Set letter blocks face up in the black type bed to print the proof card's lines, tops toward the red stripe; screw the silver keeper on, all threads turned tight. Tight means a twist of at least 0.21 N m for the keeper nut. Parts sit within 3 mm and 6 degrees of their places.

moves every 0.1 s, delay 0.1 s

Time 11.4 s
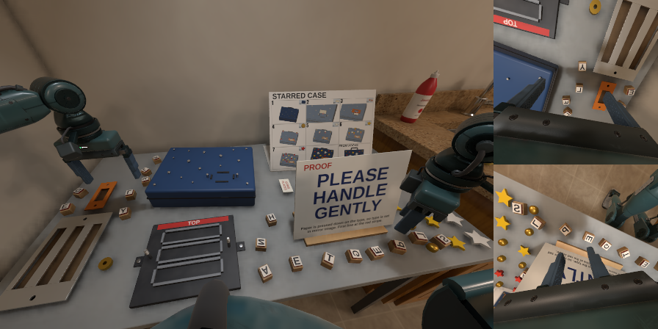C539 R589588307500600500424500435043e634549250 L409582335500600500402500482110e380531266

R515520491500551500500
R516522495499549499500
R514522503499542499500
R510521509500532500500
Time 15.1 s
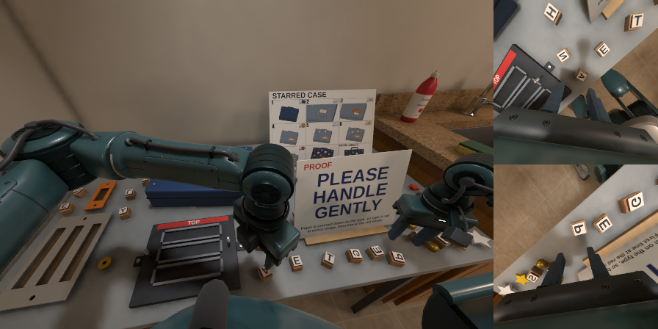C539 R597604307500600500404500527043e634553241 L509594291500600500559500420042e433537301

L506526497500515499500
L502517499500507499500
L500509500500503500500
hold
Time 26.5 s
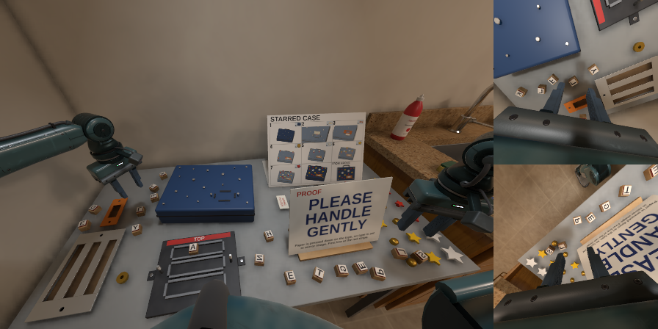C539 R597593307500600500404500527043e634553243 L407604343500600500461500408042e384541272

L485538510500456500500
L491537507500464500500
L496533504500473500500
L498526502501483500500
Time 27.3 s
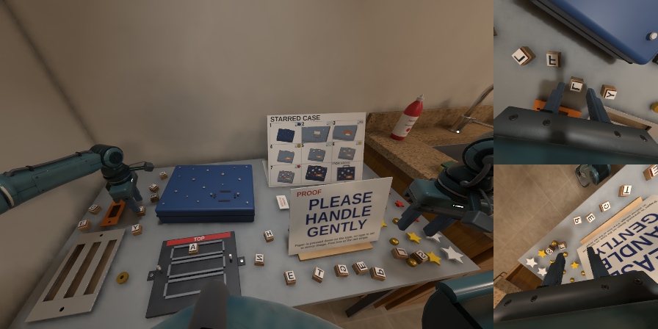C539 R597593307500600500404500527043e634553243 L401627347500600500532500405042e388552276

hold
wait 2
L499504499500501501500
L498510499
L499514499
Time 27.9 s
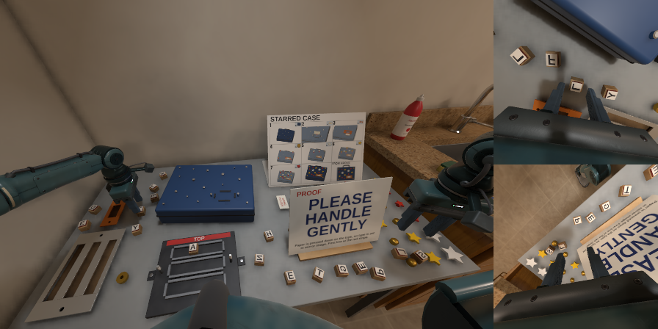C539 R597593307500600500404500527043e634553243 L401629347499600500531500405042e388553276

L500515500
L500512500
L500509500
L500505500
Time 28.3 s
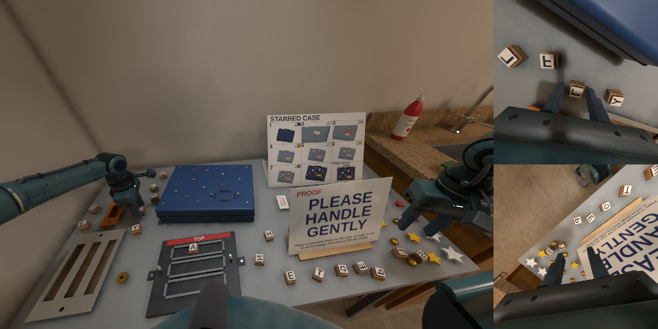C539 R597593307500600500404500527043e634553243 L401634347499600500531500405042e389555276

L500502500
hold
L500500500500500500460
L500500500500500500460
L500500500500500500463
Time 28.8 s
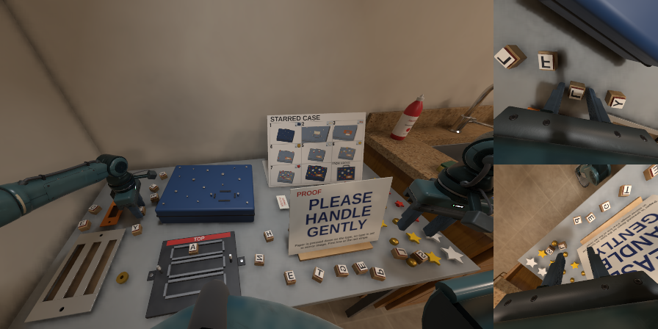C539 R597593307500600500404500527043e634553243 L401635347499600500531500405037e389556277

hold
hold
hold
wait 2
L500487500500501500500
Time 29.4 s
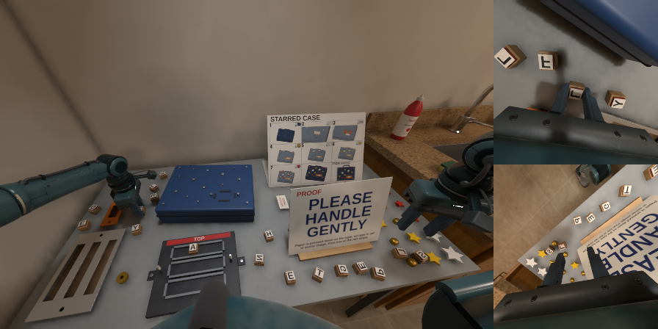C539 R597593307500600500404500527043e634553243 L401635347499600500531500405027e389556277

L501473499500504500500
L504460496500516500500
L509455491500530500500e489477493
L516458486500539500500
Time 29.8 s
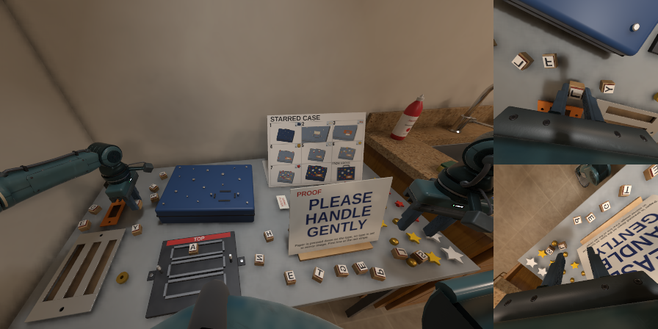C539 R597593307500600500404500527043e634553243 L403620345499600501507501400027e385549274

L522466480500543500500
L526476476500545501500
L527483474500547501500e493490492
L529488474499548500500
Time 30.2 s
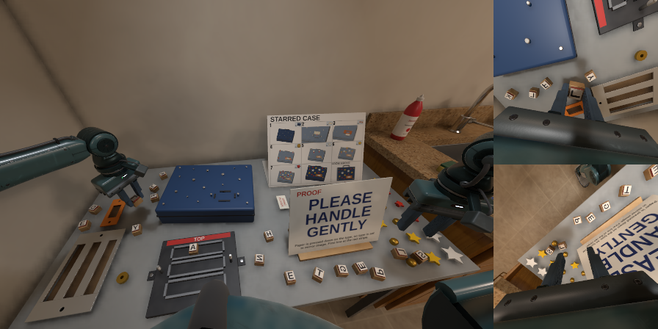C539 R597593307500600500404500527043e634553243 L412609337499600501451501413027e382544270

L529492474499548500500
L529496474499548500500
L528498474500548500500e498496498
L528500474500549500500
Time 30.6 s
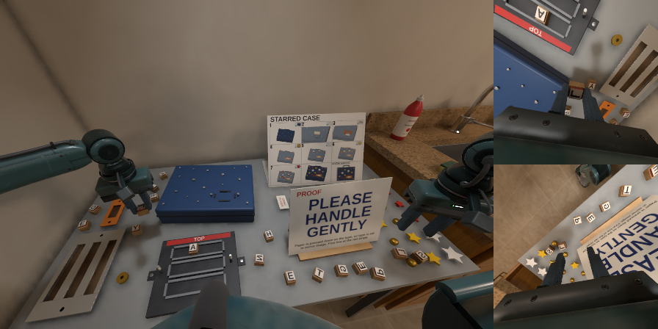C539 R597593307500600500404500527043e634553243 L427605325500600501403500477027e380542267

L529500474499549500500
L530502474499548500500
L530504474500548500500
L530507473500547500500e507501509
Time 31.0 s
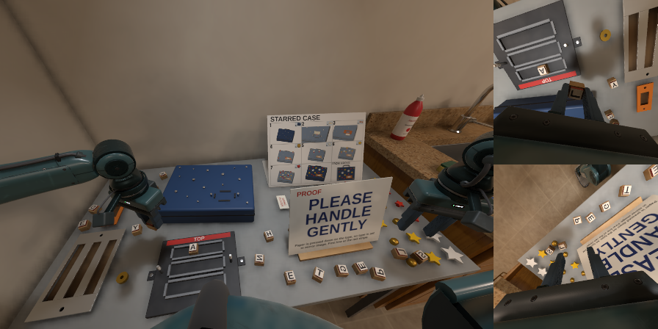C539 R597593307500600500404500527043e634553243 L438606315500600500408500540027e380542267

L530511473500545500500e509503511
L529517474500543500500e511506513
L526522476499539500500
L519526483499531500500
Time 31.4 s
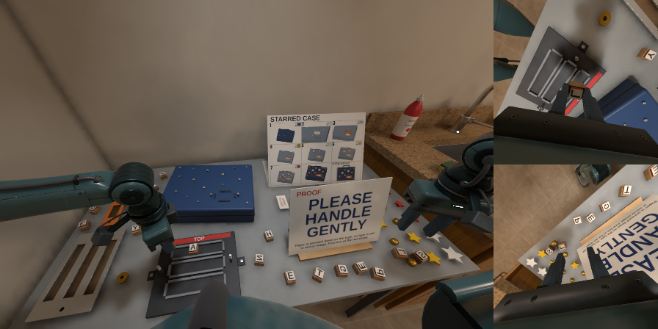C539 R597593307500600500404500527043e634553243 L452613302499600500460500592027e385545274

L512527490500523499500
L505523495500514499500
L502516498500506500500
L501508500
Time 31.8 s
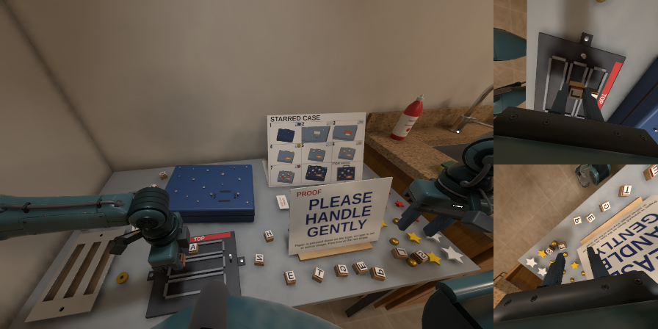C539 R597593307500600500404500527043e634553243 L456622300500600499482500598027e387549275

L500503500
hold
hold
hold
L500504500501501501500
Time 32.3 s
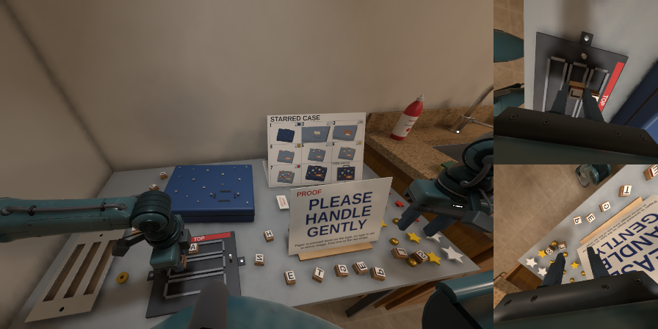C539 R597593307500600500404500527043e634553243 L456624300500600500483500598027e387550276

L499508500
L499511499
L499512500
L500511500
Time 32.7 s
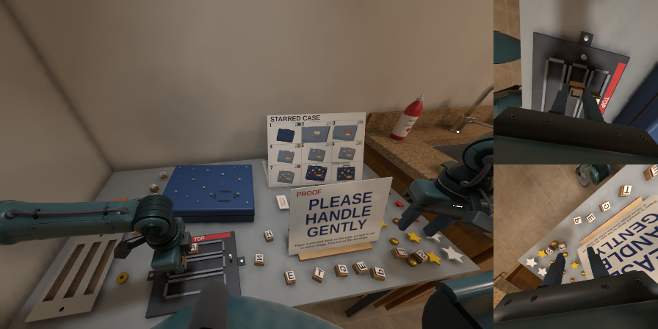C539 R597593307500600500404500527043e634553243 L456627299499600500484499599027e388552276

L500509500
L500507500
L500506500
L500505500
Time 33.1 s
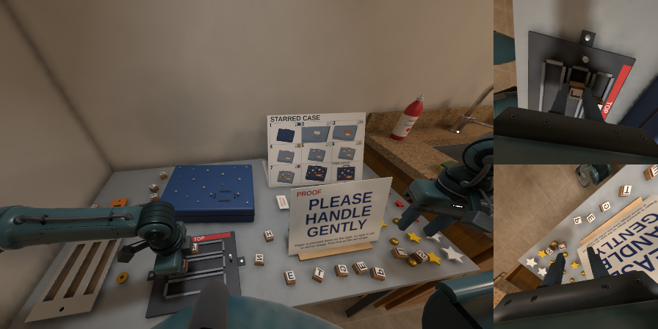C539 R597593307500600500404500527043e634553243 L455631299499600500483499599027e388554276

L500503500
hold
hold
L500501500500500500510
L500501500500500500508
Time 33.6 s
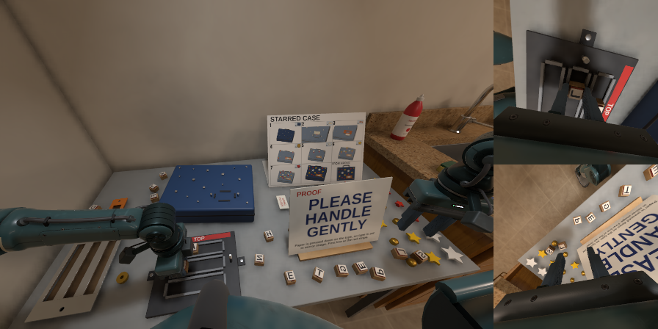C539 R597593307500600500404500527043e634553243 L455632299499600500484499599027e388555276

hold
hold
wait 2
L498486501500500501500
L492474504500501502500e494482498
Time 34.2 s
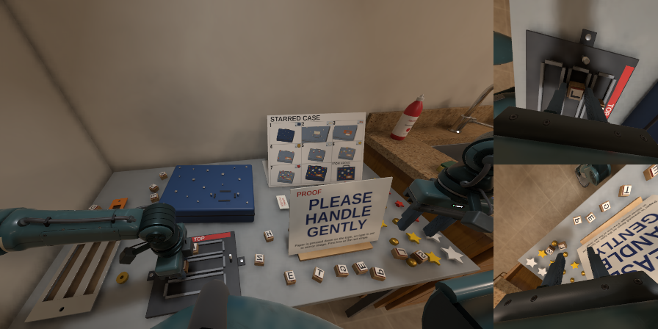C539 R597593307500600500404500527043e634553243 L455632299499600500484499599035e389555276

L475474513500503503500e488477491
L456481523499504505507
L445488528499505507500
L442493529499505509500
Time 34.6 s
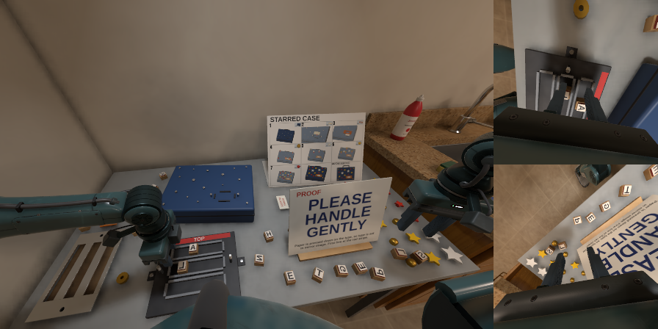C539 R597594307500600500404500527043e634553243 L445623305494600500487499599035e384547272

L441497530499506510500
L440499531500507510500
L440499531501508511500
L440499530501508512500e499494499
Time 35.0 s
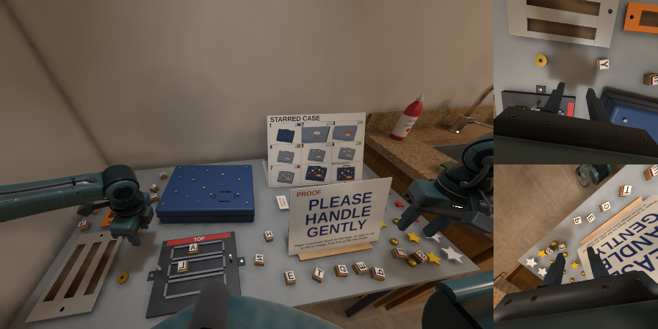C539 R597594307500600500404500527043e634553243 L415620319479598500498500600042e379543266

L441500531501507512500e501493502
L441500532501507512500
L441500532501507511500
L442500532502507510500
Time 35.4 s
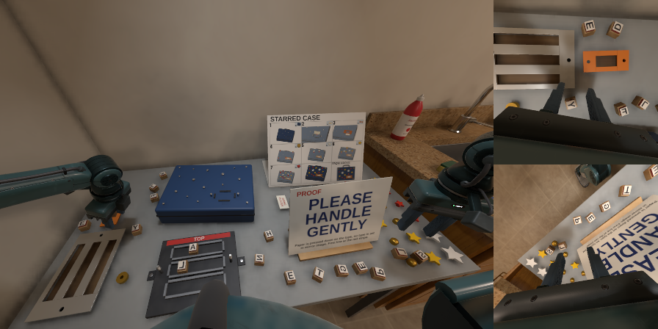C539 R597593307500600500404500527043e634553243 L392620330464593503508500600042e379541266

L444502531502507509500
L447504529502506508500
L455507525502504507500
L464509520502503505500
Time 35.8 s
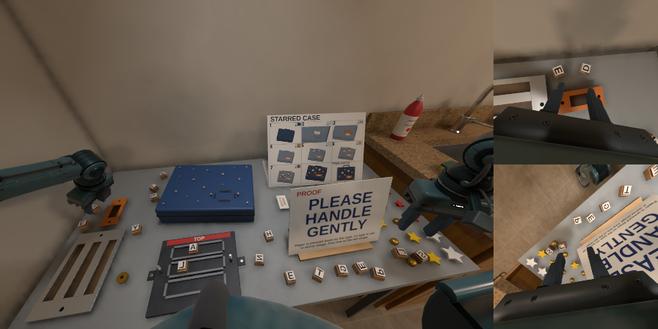C539 R597593307500600500404500527043e634553243 L367620342453588508517501599042e382544270

L479512513
L492513506501501501500e506506506
L499509502e504501505
L501504501e502500503
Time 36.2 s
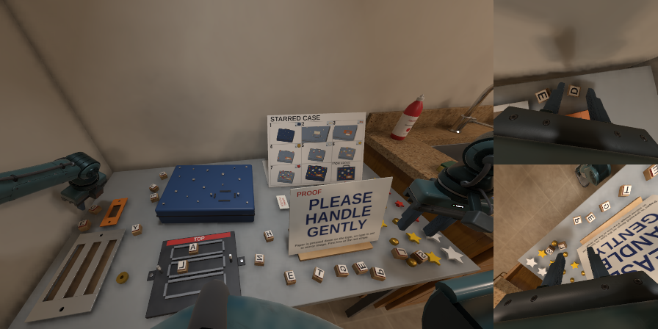C539 R597593307500600500404500527043e634553243 L356625348449586510520500598042e385548274

Le500501499
hold
hold
hold
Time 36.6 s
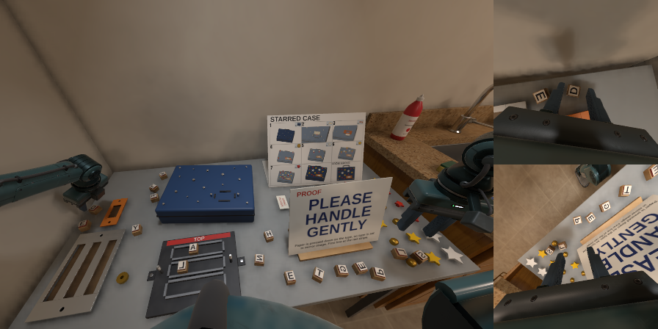C539 R597593307500600500404500527043e634553243 L356626348449585510520500598042e385548274

L500505500500501501500
L499509500
L499513500
L500513500
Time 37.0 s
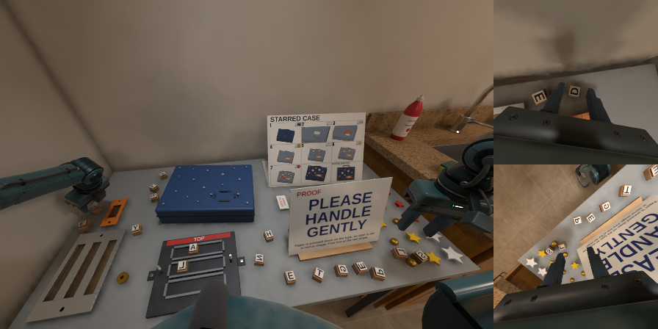C539 R597593307500600500404500527043e634553243 L356629348448585511521500598042e386550274

L500511500
L500508500
L500505500
hold
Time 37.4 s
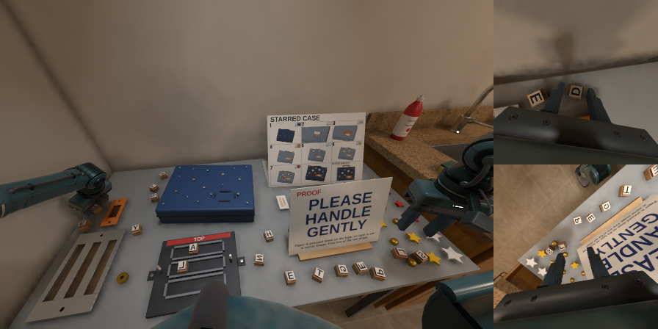C539 R597593307500600500404500527043e634553243 L356633348448585511521500598042e387552275

hold
L500500500499500500460
L500500500499500500460
L501500500500500500463
hold
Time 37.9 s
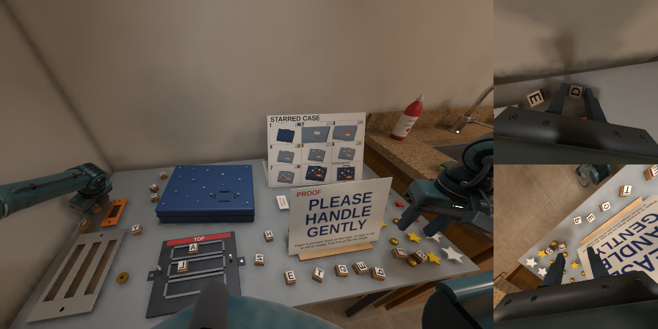C539 R597593307500600500404500527043e634553243 L356633348448585510521501598028e388553275

hold
hold
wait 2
L500487500
L504474498
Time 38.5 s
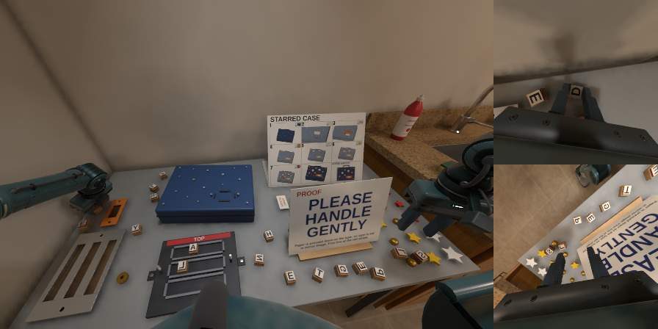C539 R597593307500600500404500527043e634553243 L356631348448585510521501598026e387551275

L520470490500499500500
L538474481500497500500e488479488
L549482476500495500500e493484494
L554491474499494500500e498490498
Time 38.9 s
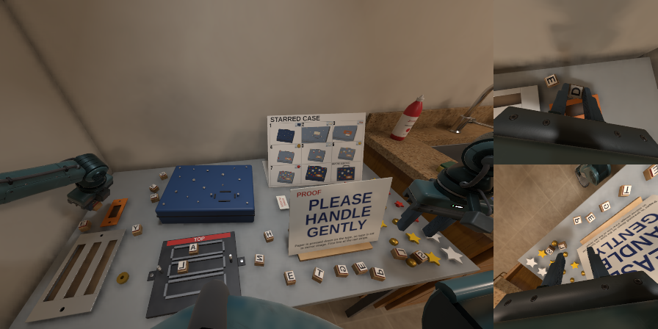C539 R597594307500600500404500527043e634553243 L368621343448585510518500598026e383545271

L556497473499494500500e502494503
L557498473499493500500
L558499472499493500500
L558501472499493499500
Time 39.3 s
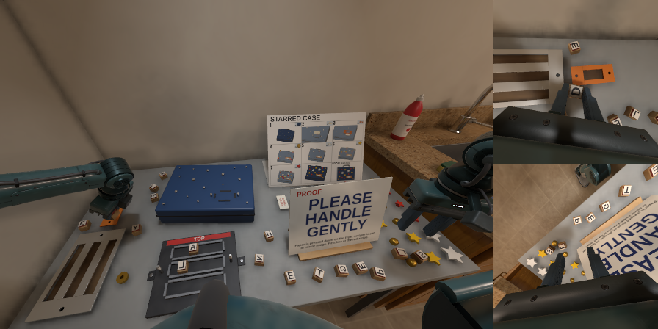C539 R597593307500600500404500527043e634553243 L392619332447585505509500600026e383541271

L558501472499493499500
L557501472499492500500
L557502472499492500500e524505523
L557502472499493500500
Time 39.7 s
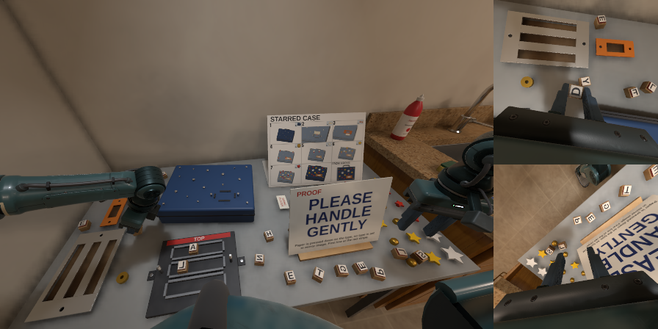C539 R597593307500600500404500527043e634553243 L417619321447585499498500600026e389544278

L557501473500493500500
L557501473500494499500e537504525
L556501474499495499500e540495525
L552501475499495500500e543494523
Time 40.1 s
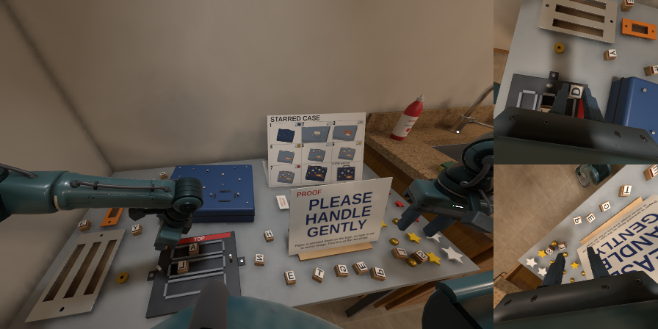C539 R597593307500600500404500527043e634553243 L442619309448585495489499599026e402546289

L544502479500496500500e537499517
L535504483500497499500e529505511
L521507490
L510509496
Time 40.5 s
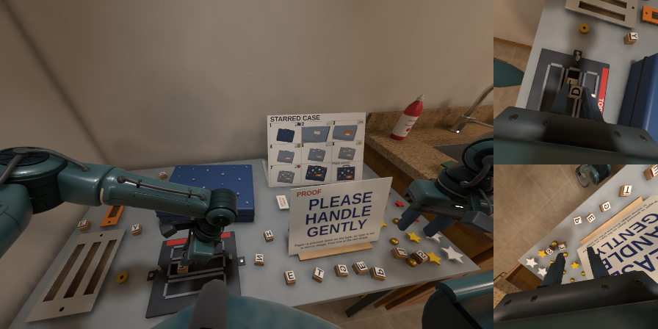C539 R597593307500600500404500527043e634553243 L460620301448585492484500599026e418546297

L503507499
hold
L500500500
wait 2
L499504500500500501500
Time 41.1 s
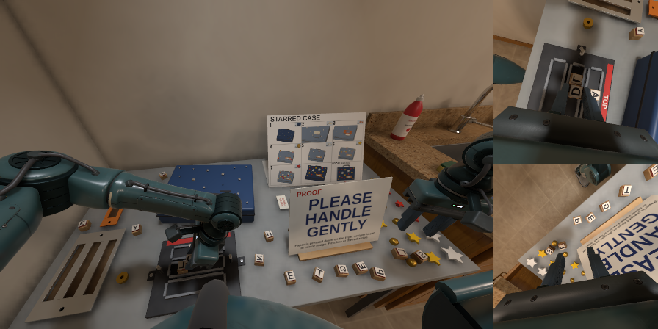C539 R597593307500600500404500527043e634553243 L462623301449586492484500599026e421548297

L498508499
L498510499
L499511500
L500511501
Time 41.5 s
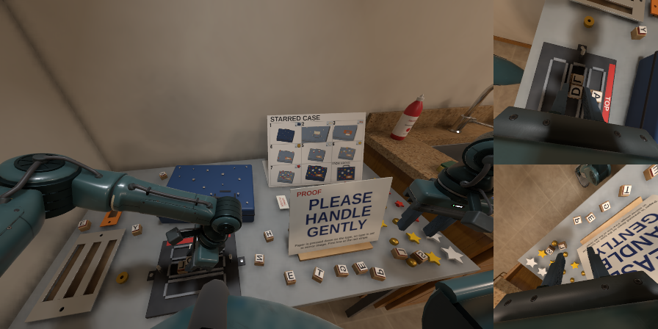C539 R597593307500600500404500527043e634553243 L461625300448585492484500599026e421549297

L500510500
L499507500
L499505500
L499504500
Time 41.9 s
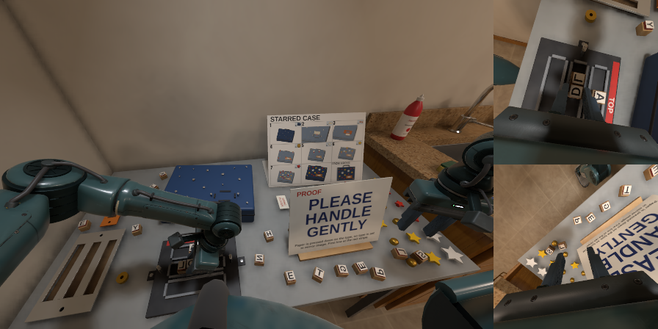C539 R597593307500600500404500527043e634553243 L461629300448585492484500599026e421552297

L500503500
hold
hold
L500502500500500500510
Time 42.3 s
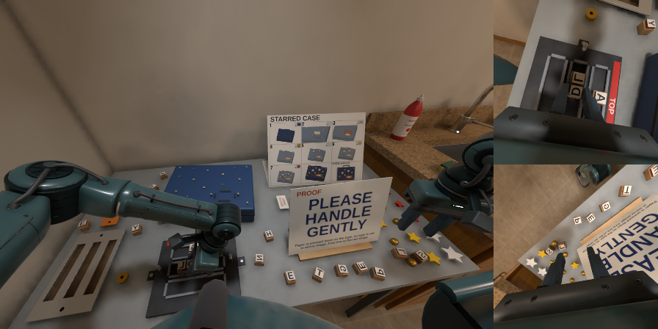C539 R597593307500600500404500527043e634553243 L461630301448585492484500599026e421552297

L500502500500500500508
hold
hold
L500499500
hold
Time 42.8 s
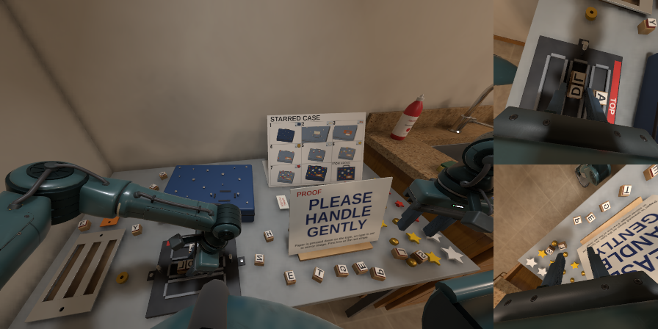C539 R597593307500600500404500527043e634553243 L461631300448585492484500599034e422553297

hold
hold
R491500499500490500500 L499486500
R482501497500478500500 L495472502500499500500
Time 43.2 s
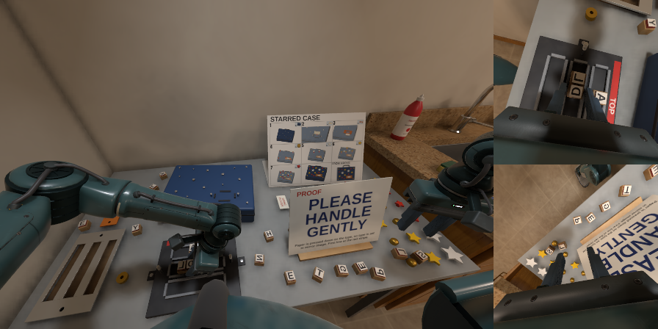C539 R596593307500600500402500521043e634552243 L460628300448585492484500599034e421551297

R476503496500466500500 L479468511501495499500
R474504496500457500500 L462473518501488498503
R474505496500452500500e500493514 L454484522501476495500
R476507496500451500500e500494514 L453494523503465492500e456493474
